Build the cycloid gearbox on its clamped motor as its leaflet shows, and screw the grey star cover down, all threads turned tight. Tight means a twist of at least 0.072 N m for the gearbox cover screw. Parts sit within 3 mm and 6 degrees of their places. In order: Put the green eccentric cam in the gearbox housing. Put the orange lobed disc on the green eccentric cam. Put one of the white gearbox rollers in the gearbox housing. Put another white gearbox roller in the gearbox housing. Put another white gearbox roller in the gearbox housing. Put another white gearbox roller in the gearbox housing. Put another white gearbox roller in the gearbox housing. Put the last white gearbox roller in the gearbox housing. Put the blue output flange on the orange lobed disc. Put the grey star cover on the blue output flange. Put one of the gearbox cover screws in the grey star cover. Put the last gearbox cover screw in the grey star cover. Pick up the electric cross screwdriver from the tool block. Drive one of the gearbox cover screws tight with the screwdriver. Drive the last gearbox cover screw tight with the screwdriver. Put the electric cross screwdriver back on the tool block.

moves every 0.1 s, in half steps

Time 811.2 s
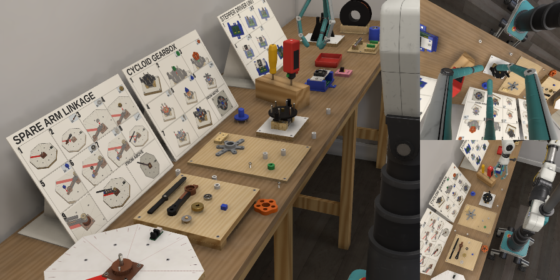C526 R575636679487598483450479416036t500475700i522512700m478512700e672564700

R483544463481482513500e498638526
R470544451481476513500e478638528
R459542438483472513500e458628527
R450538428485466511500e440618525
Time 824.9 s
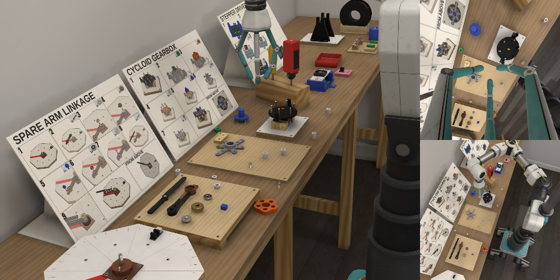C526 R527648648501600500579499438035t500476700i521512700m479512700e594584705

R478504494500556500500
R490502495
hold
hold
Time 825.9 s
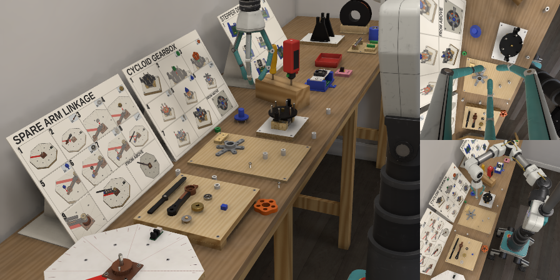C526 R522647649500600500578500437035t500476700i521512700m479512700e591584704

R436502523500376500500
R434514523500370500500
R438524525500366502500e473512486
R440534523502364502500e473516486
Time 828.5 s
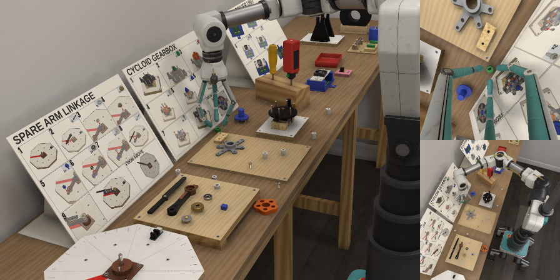C526 R495687660500600500412500548035t500476699i521512700m479512700e576602694

R504508496t500502500i498499500m502499500
R502510496t500501500i498498500m503498500
R502510496t500506499i492495498m508495498
R502510496t500501500i501500500m499500500
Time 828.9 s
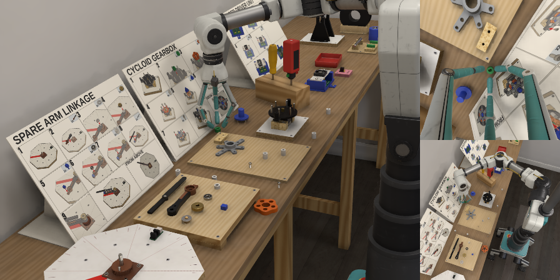C526 R495689660500600500412500548024t500480699i516509699m485509699e576603694

R502510496m497502501
R502510498
R500510498
R500512498
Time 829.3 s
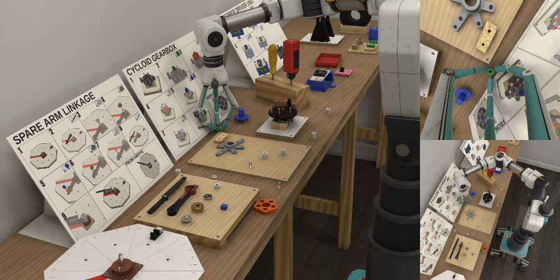C526 R495691660500600500412500548027t500480699i518510699m482510700e576604694

hold
hold
R500500496
hold
hold
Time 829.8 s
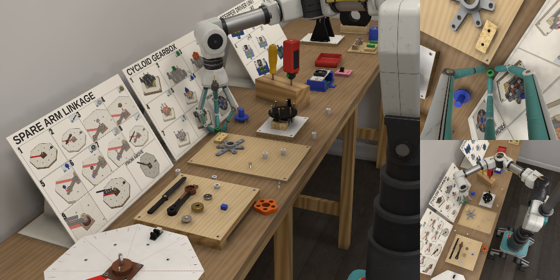C526 R495692660500600500412500548027t500480699i518510699m482510700e576605694

hold
Rt500501501i499500501m503498500
Rt500504501i497498501m505497500
Rt500504500i496498500
Rt500506500i495497500m505497500
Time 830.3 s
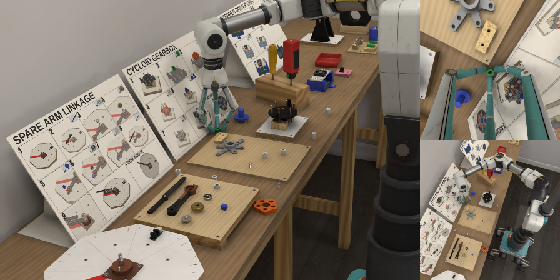C526 R495692660500600500412500548019t500484700i515508700m487508700e576605694

Rt500506500i495497500m505497500
Rt500501500i499500500
Rt500504498i493496497m506496497
R502498498t500509496i487492494m513493494
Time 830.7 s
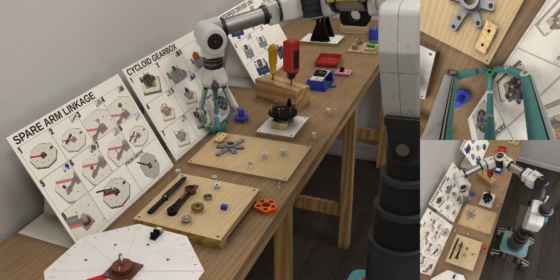C526 R495692660500600500412500548016t500485700i514508700m489506700e576605694

Rt500515494i481489492m517490492
Rt500514495i483490493
Ri483490493
Rt500512496i483489493
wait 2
R502472498500506502500
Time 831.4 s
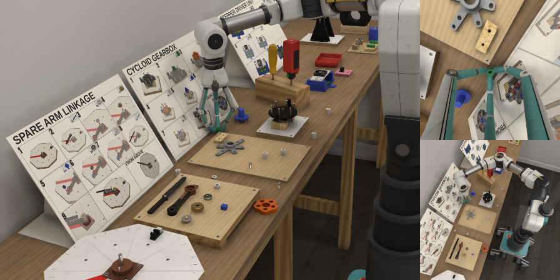C526 R495692660500600500412500548014t500487699i513508699m489506699e576605694

R508444499500516502500e511470513
R526412498500530500500
R554396498500544500500
R592394499500558500500
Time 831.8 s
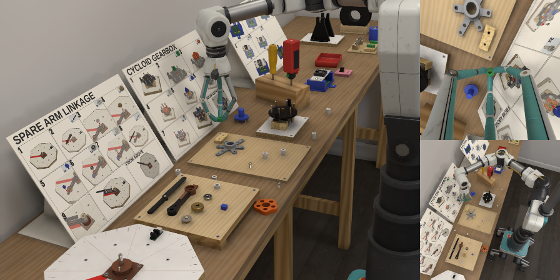C526 R499681660500600500420500560014t500487699i513508699m489506699e580599697

R624402500500566500500
R650424500500570498500
R665444499500570498500
R665466499500568498500
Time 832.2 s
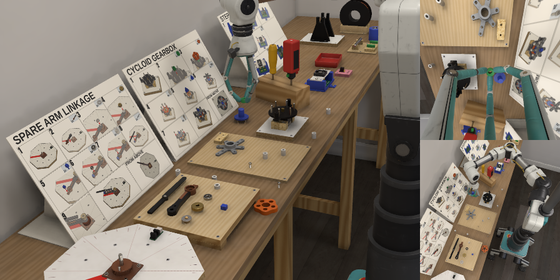C526 R521668661499600500448499585014t500487699i513508699m489506699e598593706

R654482500500564498500i483488493m517491493
R635500499498556496500
R610512499498546496500
R576520498498534498500e571504510
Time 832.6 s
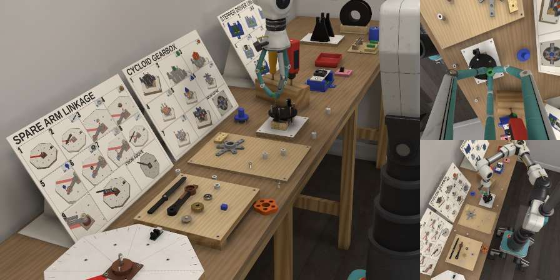C526 R544667661499600500478499598014t500487699i513507699m490507699e617593711

R546524498500522498500e544504506
R522520496500512498500e526502504
hold
hold
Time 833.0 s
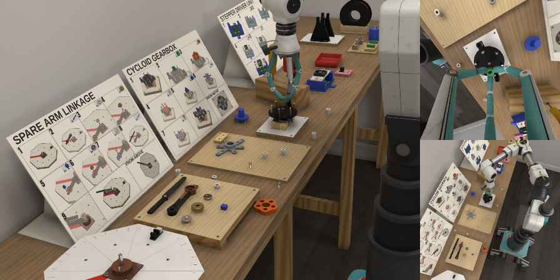C526 R549670661500600500488500599014t500487699i513507699m490507699e622593712

hold
hold
hold
hold
R495504492500494500500
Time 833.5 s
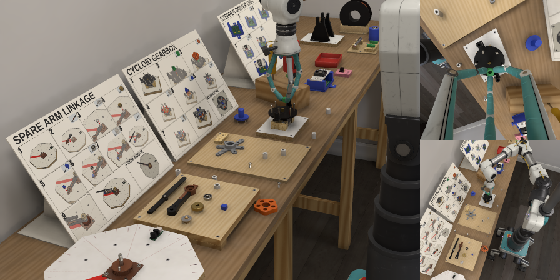C526 R549670661500600500488500599014t500487699i513507699m490507699e622593712

R489510487500490500500
R487516485500486500500
R487516485500486500500
R491510487
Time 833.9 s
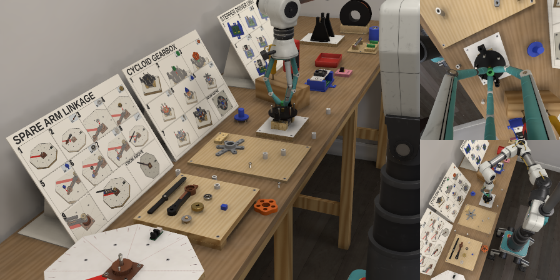C526 R547673659500600500481500598014t500487699i513507699m490507699e619594711

hold
Ri482489492m516490493
hold
hold
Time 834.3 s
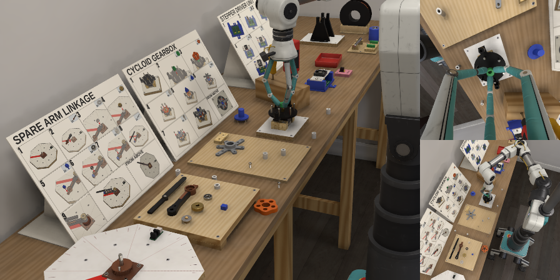C526 R547673658500600500480500598014t500487699i513507699m489506699e618595711

hold
hold
R500500498500504500500
R500504498500512500500
R500508498502516500500
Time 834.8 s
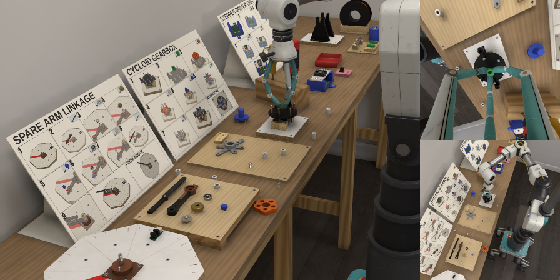C526 R547674659500600500483500599014t500487699i513508699m489506699e618595711

R500510496
R500510496
R500510496500502500500
R500510498
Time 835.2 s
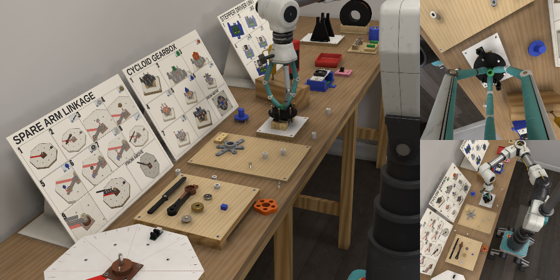C526 R547675658500600500487500599014t500487699i513508699m489506699e617595711

R500498498
Ri484488493
hold
hold
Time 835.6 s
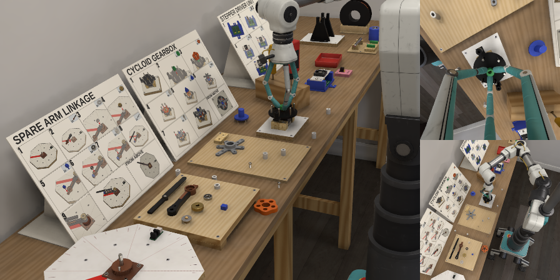C526 R547675658500600500487500599014t500487699i513507699m489506699e617596711

hold
R500496496
hold
R500498496
R500502496
R500504496
R500506496
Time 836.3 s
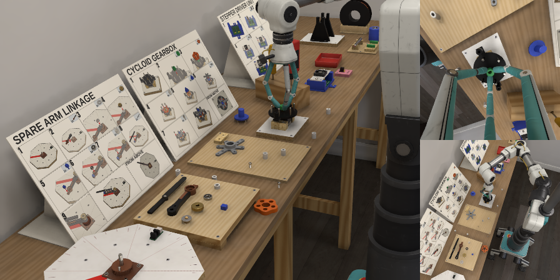C526 R547676658500600500487500599014t500487699i513507699m489506699e617596711

R500506496
R500506496
hold
hold
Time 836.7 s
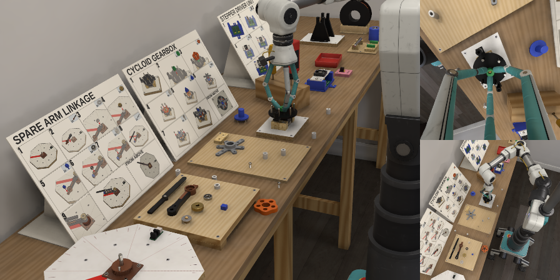C526 R547677658500600500487500599014t500487699i513507699m489506699e617596711

hold
hold
Rt500506498i491494497m508495497
Rt500499500i500500501m500500501
Ri501500500m499500500
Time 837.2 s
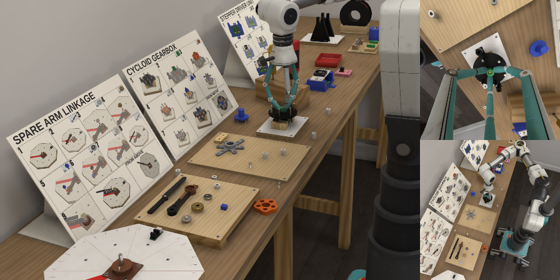C526 R547677658500600500487500599017t500486699i514508700m488507700e617596711

Rt500498500i501500500m499501500
Rt500498500i502500499m499501499
Rt500497500i502501499m498501499
Ri503501500
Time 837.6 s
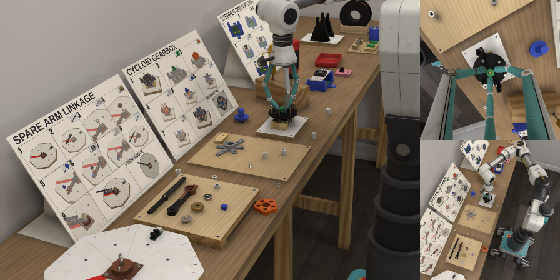C526 R547677658500600500487500599021t500483699i516509699m486508699e617596711

Ri501501500
R500498498t500499500m497501500
Rt500499500
Rt500499500
hold
Rt500499500i501500500
hold
R500494496t500496500i503502500m497502500
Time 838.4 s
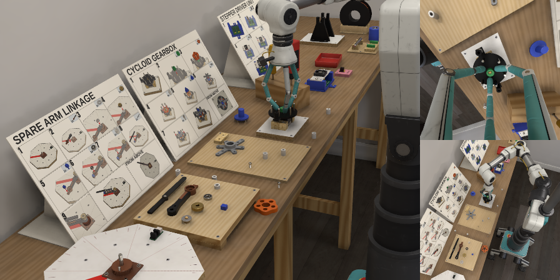C526 R547677658500600500487500599026t500480699i517510699m483510699e617596711

R500474496t500491500i508505500m492505500
R499452492500502500500t500486500i512507500m488507500
R495440465500510500500t500484500i515509500m485509500
R488442431500520500500t500486500i512507500m487507500
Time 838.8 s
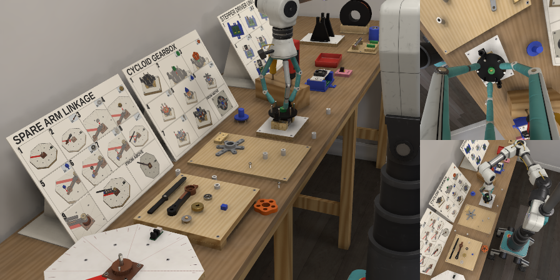C526 R546670656500600500490500599059t500464699i531518699m469518699e616594711

R479456392500530500500
R473468363500538500500e378492466
R470480347500542500500
R469488339500544500500
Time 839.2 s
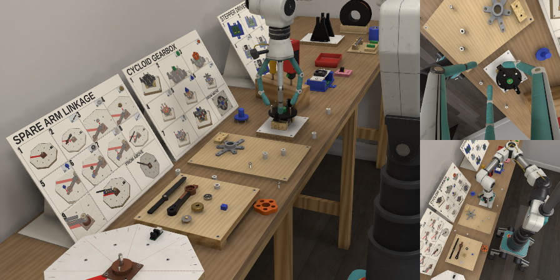C526 R542665634500600500511500599071t500458699i536521699m463521699e597593706

R469494337500544500500
R469498337500546500500
R469502337500546500500
R471504337500546500500
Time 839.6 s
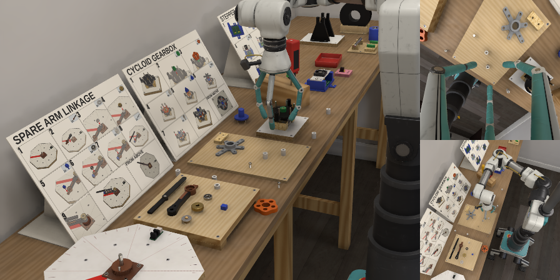C526 R536665608500600501536499593071t500458699i536521699m463521699e572595692

R471508337500544500500
R471512337500544502500
R471516337498544502500e404512368
R471518339498546502500
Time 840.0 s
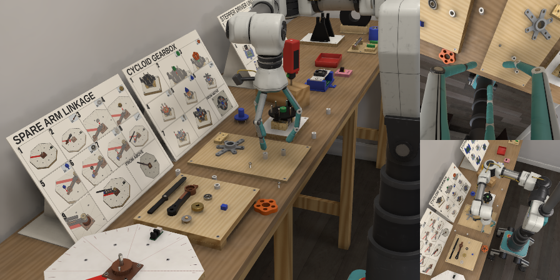C526 R531668582501600501558499582071t500458699i536521699m463521699e552597670

R471524341498546502500
R470530345500544502500
R473538359500540502500
R478544378500536502500
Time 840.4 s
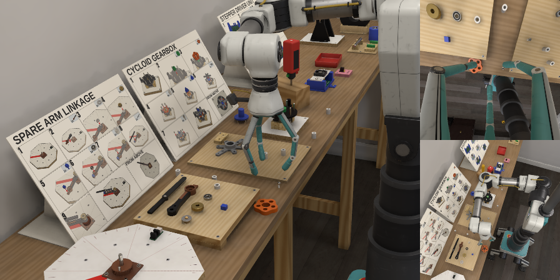C526 R526673558501600501576499565071t500458699i536521699m463521699e541600647

R484550404498530502500
R490552431498524502500
R493548457498518502500
R498538480
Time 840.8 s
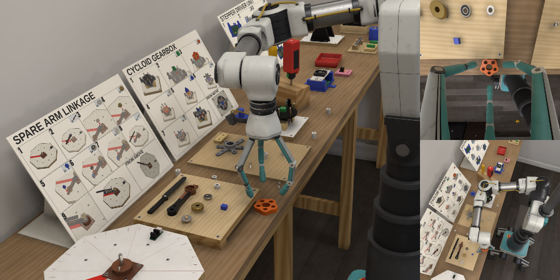C526 R524681547500600500584499554071t500458699i536521699m463521699e538605635

R501524492
R500512498500502500500
hold
hold
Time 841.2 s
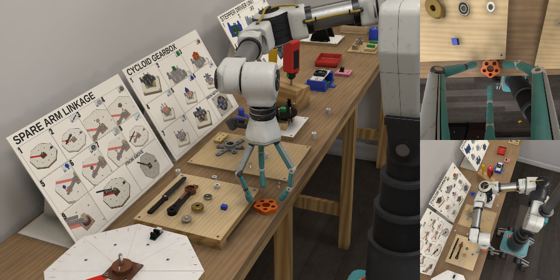C526 R523684546501600500585499553071t500458699i536521699m463521699e538607634

R502498498
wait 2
R506510496500498500500
R508522497t500505500i494497500m506497500
R508522497t500502500i498499500m502499500
R504512498500498502500t500502500i497498500m503499500
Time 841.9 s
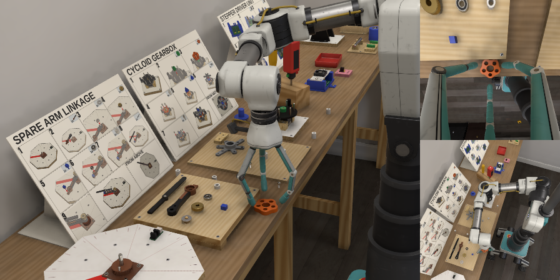C526 R524686546501600500584499554064t500461699i533519699m467519699e538608634

R502504498t500508499i491495498m509495499
Rt500501500i501500500m500500501
R500500498500500500500
Rt500496501i505503501m495503501
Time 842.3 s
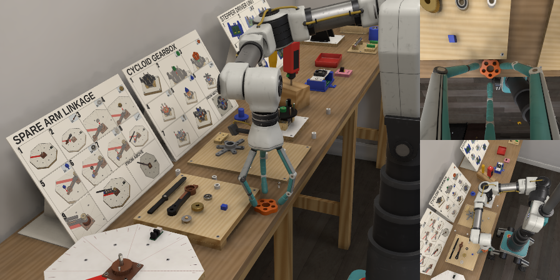C526 R524687546500600500584500554060t500463699i532518699m468518700e538608634

hold
R502500498
R504506498
R504510498
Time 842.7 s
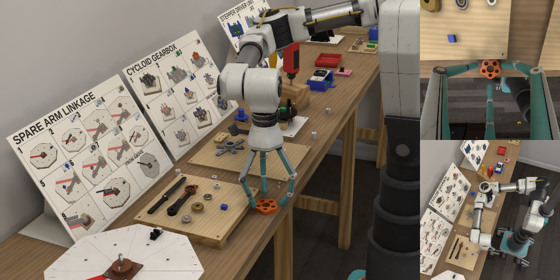C526 R524688546500600500584500554064t500461700i533519699m466519700e538609634

R504512498
R502514498
R502514498
R502514498500498500500
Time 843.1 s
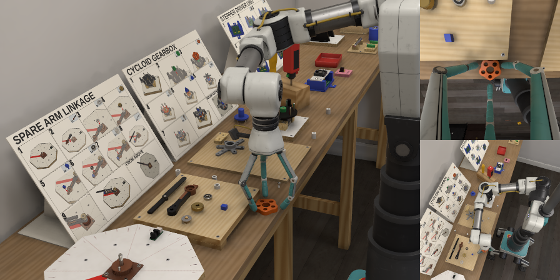C526 R525690546500600500584500554064t500461700i533519699m466519700e539610634

R502514498
R502512500
hold
hold
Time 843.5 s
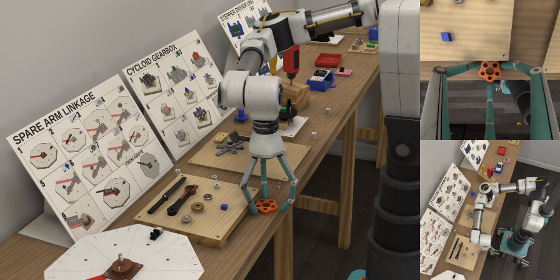C526 R525692546500600500584500555064t500461700i533519699m466519700e539611634

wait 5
R502500500
hold
hold
hold
Rt500502500i498499500m502499500
Rt500505500i496498500m505497500
Rt500505500
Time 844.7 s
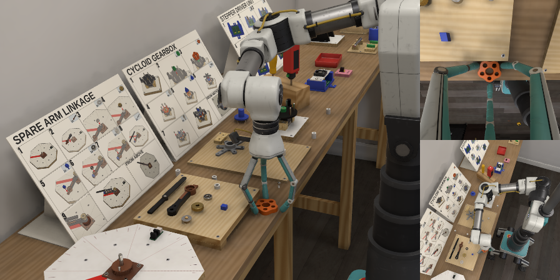C526 R525692546500600500584500555058t500465700i530518699m469518700e539611634

Rt500505500i496498500m505497500
Rt500505500i496498500m505497500
Rt500505500i496498500m505497500
Rt500501500i499499500m502499500
Rt500506498i493495498m508495497
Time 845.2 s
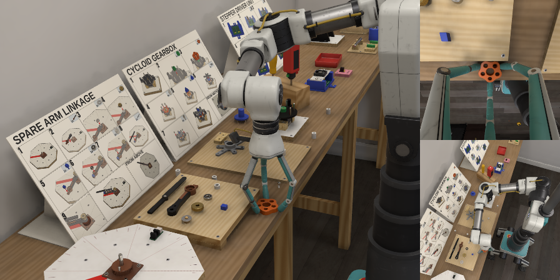C526 R525692546500600500584500555052t500468700i529517700m473516700e539611634

Rt500511497i486491496m514492495
Rt500515496i481489495m518489494
Ri482489495m517490495
Rm516490496
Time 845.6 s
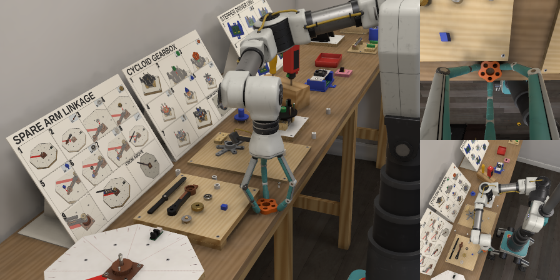C526 R525692546500600500584500555048t500469699i527517699m475515699e539611634

Ri483488495
hold
hold
R502474498
R502448500
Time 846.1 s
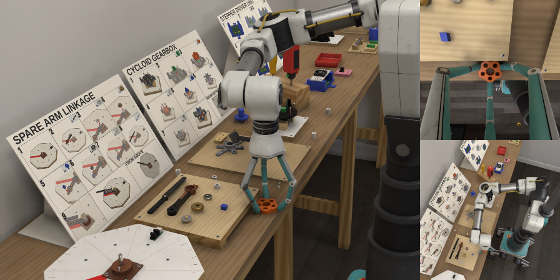C526 R525692546500600500584500555048t500469699i527517699m475515699e539611634

R505420518500492500500
R509408541500482500500
R516410580500474500500
R523420612500468500500
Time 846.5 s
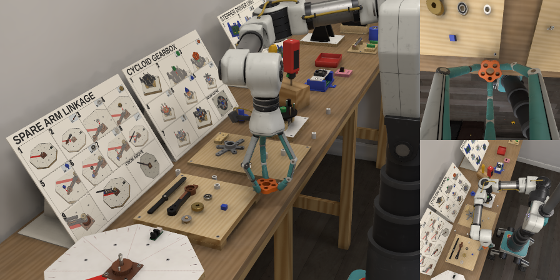C526 R526678552500600500579500561048t500469699i527517699m475515699e539603640

R529436639500464500500
R532450651502462500500i484487495
R532460655502462498500
R531468657502462498500
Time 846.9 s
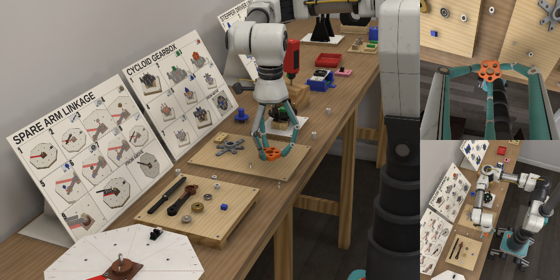C526 R530669576499600500565501576048t500469699i528516699m475515699e548597663

R531474657502462498500
R533480657502462498500
R533484657502462498500
R533488657500462498500
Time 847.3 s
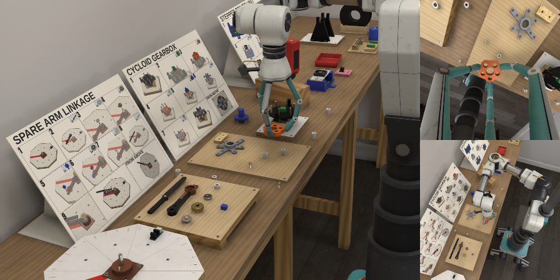C526 R536666602500600500547500588048t500469699i528516699m475515699e565594686

R531490657500462500500
R531494657502464500500
R531498657502464500500
R532502653502464500500
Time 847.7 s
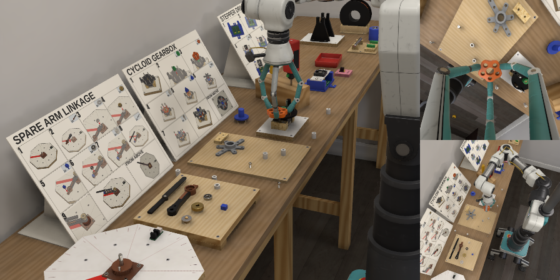C526 R541665629500600499528501596048t500469699i528516699m475515699e590593703

R529506643502466500500
R526510628502468500500
R522512606502472498500
R519516586502478498500
